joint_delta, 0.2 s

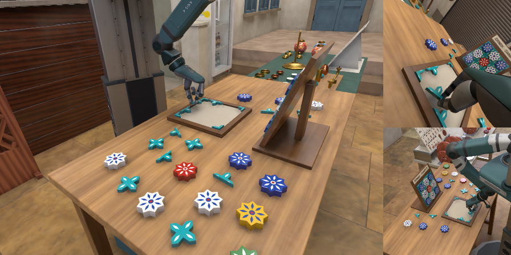R joints -36 96 130 -84 -9, 233 140 45, 8 -6 -99, 72 69 2, 0, tips 16 34 125, 16 53 126, 7 44 70. Torso joints 935. Base. Camera 954 -259 392, -77 41 -49, 48 87 -4

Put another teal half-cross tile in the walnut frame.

R491500497502505501t501506499i500500499m500500501 B500500500
